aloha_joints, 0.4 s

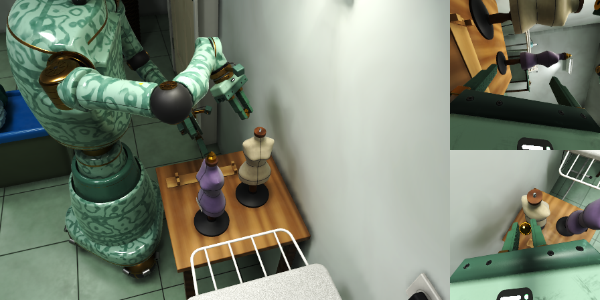R joints 111 31 -103 112 102 -119 -25, 539 -179 322, 53 -36 -77, -56 -83 0, 24. L joints 19 15 -55 93 -71 19 -31, 396 -117 128, 35 -94 -2, -32 -14 94, 110. Torso joints 314. Base. Camera 428 -1039 1093, 4 68 -74, 100 -3 3
[0.332, 0.270, -0.956, 1.626, -1.239, 0.332, -0.548, 1.00, 1.934, 0.542, -1.803, 1.958, 1.776, -2.074, -0.439, 0.21, 0.314, 0.000, 0.000, 0.000]

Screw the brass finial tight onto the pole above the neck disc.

[0.332, 0.270, -0.956, 1.626, -1.239, 0.332, -0.548, 1.00, 1.962, 0.680, -1.762, 1.987, 1.773, -2.061, -0.582, 0.00, 0.314, 0.000, 0.000, 0.000]
